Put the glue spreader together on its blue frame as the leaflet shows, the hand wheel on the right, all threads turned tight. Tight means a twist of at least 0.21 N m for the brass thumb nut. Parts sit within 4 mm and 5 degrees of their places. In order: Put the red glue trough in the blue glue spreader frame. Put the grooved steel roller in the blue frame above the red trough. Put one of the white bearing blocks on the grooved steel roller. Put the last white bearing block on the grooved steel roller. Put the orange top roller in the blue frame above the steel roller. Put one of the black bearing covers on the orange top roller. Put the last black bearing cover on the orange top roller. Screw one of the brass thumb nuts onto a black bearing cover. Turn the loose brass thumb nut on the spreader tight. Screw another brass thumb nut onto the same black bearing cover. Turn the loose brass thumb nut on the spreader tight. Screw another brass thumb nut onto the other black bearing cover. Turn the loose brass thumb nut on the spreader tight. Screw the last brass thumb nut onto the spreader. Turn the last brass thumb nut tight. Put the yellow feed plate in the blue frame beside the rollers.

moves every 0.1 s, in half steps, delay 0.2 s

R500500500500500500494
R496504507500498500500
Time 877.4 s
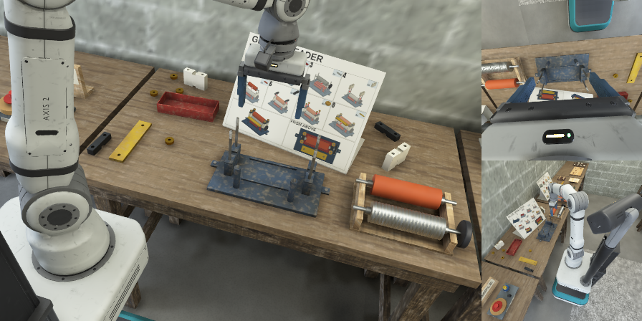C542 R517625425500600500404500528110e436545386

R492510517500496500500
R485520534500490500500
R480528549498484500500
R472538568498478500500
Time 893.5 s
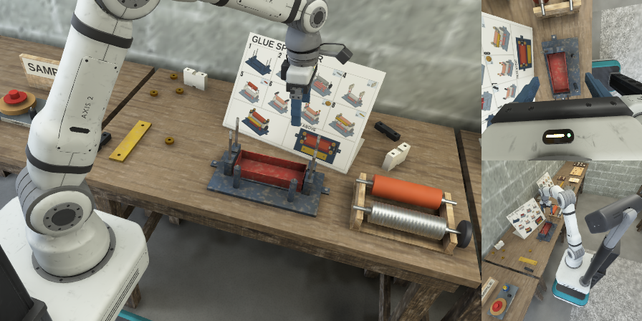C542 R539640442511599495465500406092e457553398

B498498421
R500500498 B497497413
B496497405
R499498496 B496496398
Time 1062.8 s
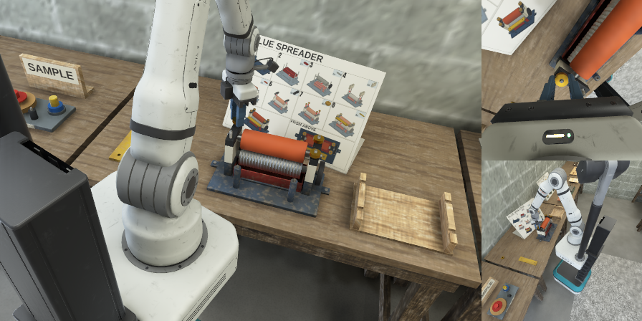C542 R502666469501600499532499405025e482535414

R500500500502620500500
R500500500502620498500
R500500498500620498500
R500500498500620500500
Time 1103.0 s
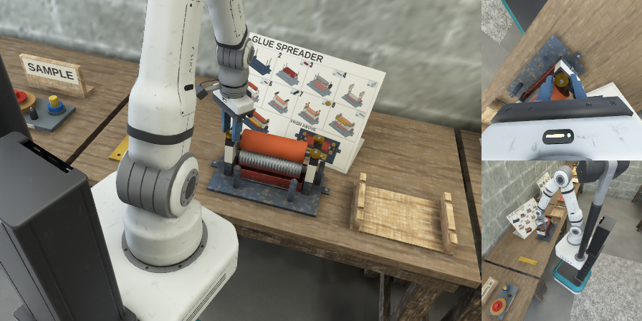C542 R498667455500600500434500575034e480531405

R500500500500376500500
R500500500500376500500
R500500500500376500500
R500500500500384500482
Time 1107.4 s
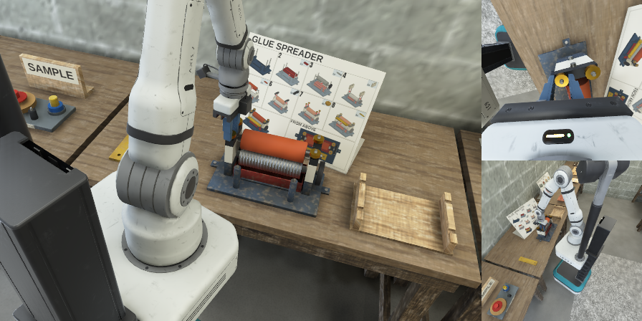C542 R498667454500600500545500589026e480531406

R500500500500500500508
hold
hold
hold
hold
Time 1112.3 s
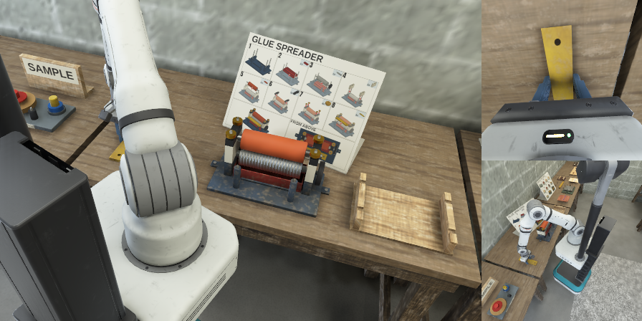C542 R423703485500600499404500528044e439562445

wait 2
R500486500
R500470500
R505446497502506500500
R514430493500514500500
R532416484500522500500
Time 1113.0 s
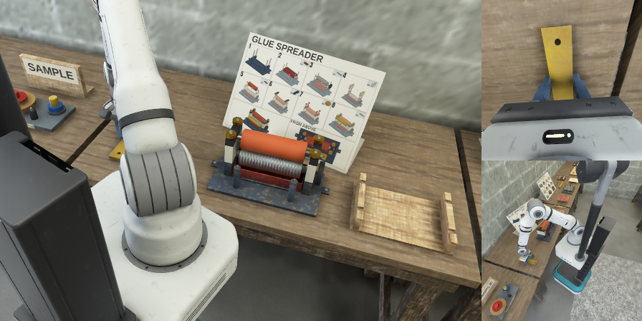C542 R423700485500600499404500528043e440560444

R550414474500528500500
R567418465500534500500
R576428461498538500500
R580438460498538500500
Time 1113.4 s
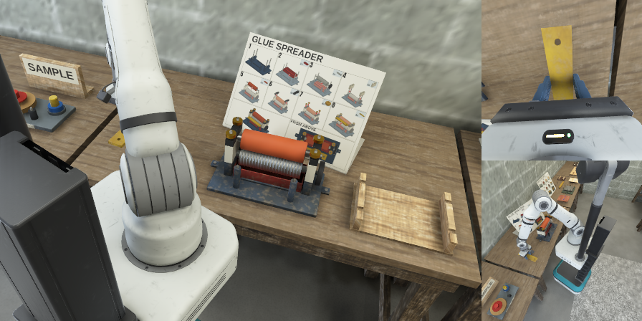C542 R429685482500600500409500541043e446548434

R582448460500538500500
R580454458500538500500
R580458460498540500500
R578462459498540498500
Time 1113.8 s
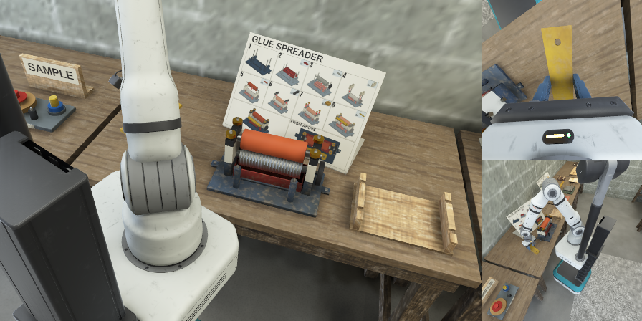C542 R445672474499600500423499564043e457538421

R578466461500538498500
R578468459500538500500
R580470460498540500500
R582472460498540500500
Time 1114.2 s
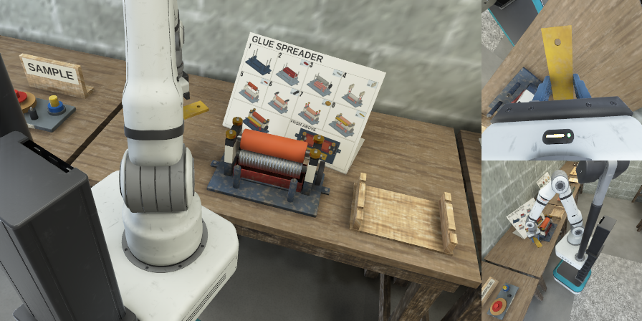C542 R461664466499600500444499583043e465531409

R582474460500538498500
R582476458500538498500
R585478456498538498500
R587480457498540500500
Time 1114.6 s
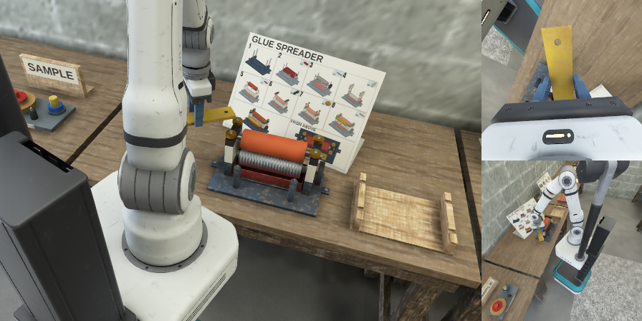C542 R477658458499600500469499595043e471528398

R591482456500540500500
R596486451500538498500
R601492450498536498500
R601508450498536500500
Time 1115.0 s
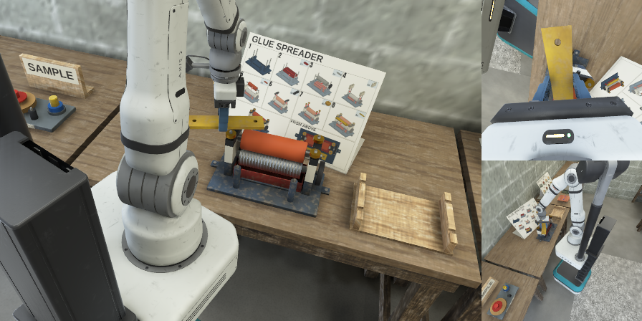C542 R495654449498600501496499600043e474526389

R595526455498532500500
R568560467498524498500
R538586483498516498500
R515590495500508498500
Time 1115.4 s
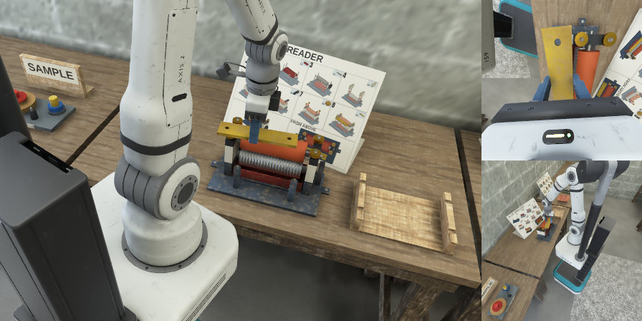C542 R514655439498600501521500598043e479527388

R506574499
R500552498
R498536500
R500520500
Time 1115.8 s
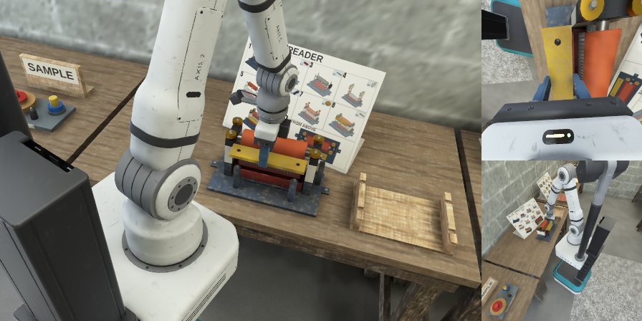C542 R520671436499600501528500596043e491532400

R500510500
R500504500
R500502500
hold
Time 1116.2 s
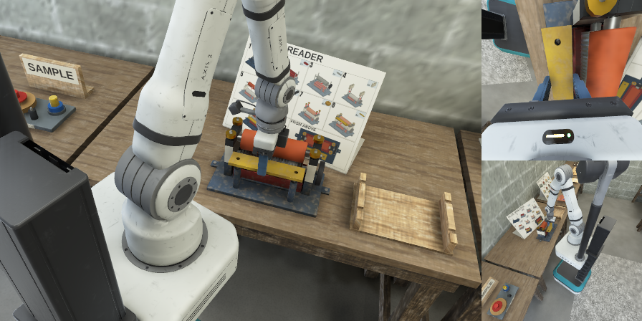C542 R519677436499600501528499596043e494534405

hold
hold
R500504500498500500500
R500510502
R500514502
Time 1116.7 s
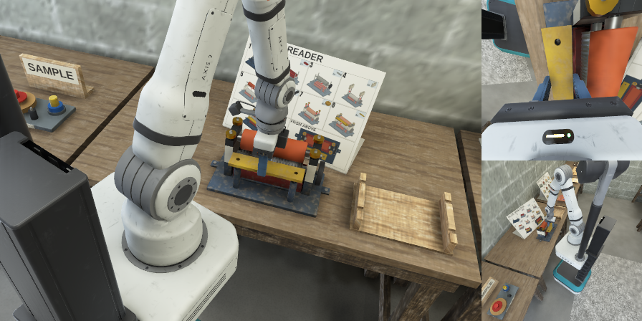C542 R519677436499600501528499596043e495534405

R500514500
R500512498
R500510500
R500508500
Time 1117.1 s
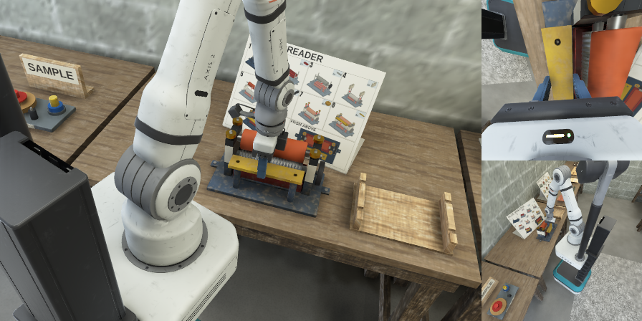C542 R519680437500600500528500596043e496536408

R500508500
R500508500
hold
R500502500
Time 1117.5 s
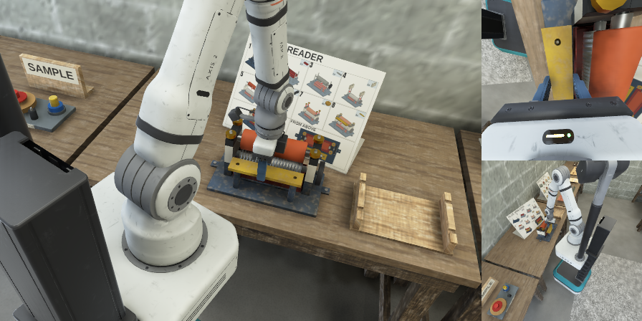C542 R519682437500600500528500596043e498537409

hold
hold
R500500500
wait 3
R500500500500500500510
R500500500500500500508
hold
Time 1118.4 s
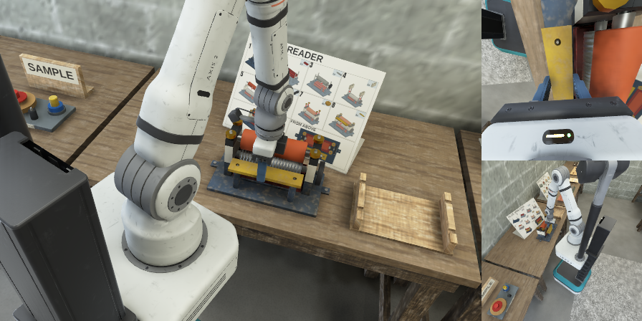C542 R519682437500600500528500596043e498537410

hold
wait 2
R500488500
R500476500
R500456500
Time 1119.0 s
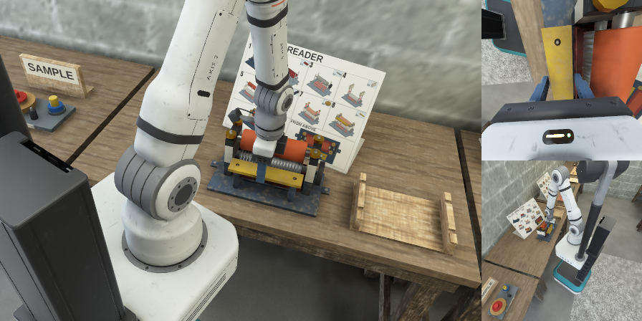C542 R519682437500600500528500596051e498537410

R500440500
R500422500
R500410500
R500404500
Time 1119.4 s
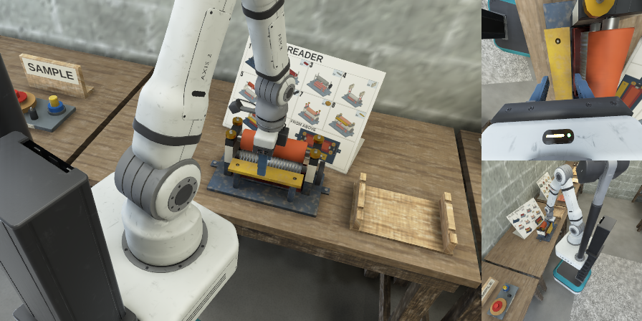C542 R520674437500600500528500596051e493533403

R500406500500500500540
R498420500500500500540
R500436500500500500540
R500458500498500502540
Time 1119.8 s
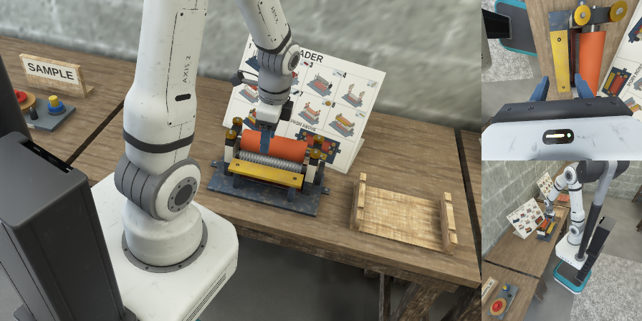C542 R519655437500600500528500596051e481527389

R502474502498500502540
R500490502500500500538
R500496500
hold
